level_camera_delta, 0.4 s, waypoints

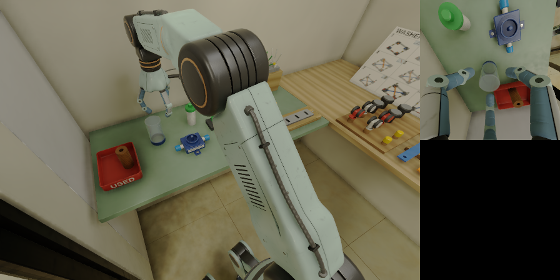R -174 423 548, 0 100 -1, -30 -1 -95, 64, tips 0 -40 147, 35 20 146, -34 20 147. Camera 583, 0 73 68, 100 0 0

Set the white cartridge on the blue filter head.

R592517600500500500499t500500500i501500500m499500499
